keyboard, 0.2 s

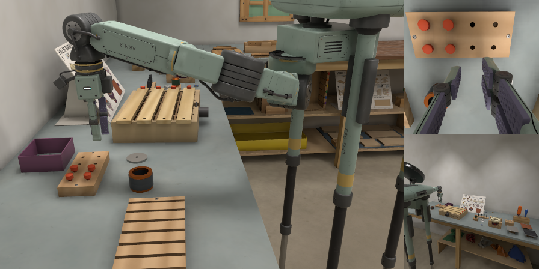R -264 336 859, 1 100 1, -4 -1 100, 29. Base. Camera 455, -1 38 93, 100 1 0

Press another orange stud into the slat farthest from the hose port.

> a11 f15 s28 q1
